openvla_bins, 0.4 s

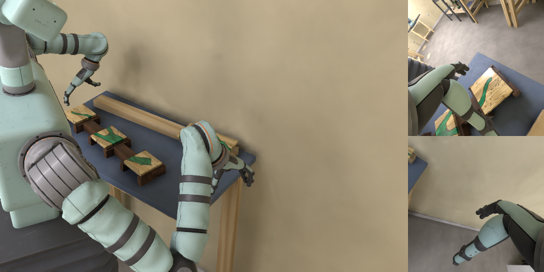R 64 124 1242, -4 81 58, 90 -22 38, 81, tips 13 -10 103, 18 89 104, 3 90 105. L -441 -148 1834, 7 72 69, 72 -52 46, 81, tips 13 31 89, 18 -110 89, 3 -110 91. Base. Camera 1081, 4 -81 -59

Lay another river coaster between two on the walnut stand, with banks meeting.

130 130 126 128 128 128 255 128 128 128 128 128 128 128 128 128 130 128 125 128 128 128 255 128 128 128 128 128 128 128 128 128 149 83 129
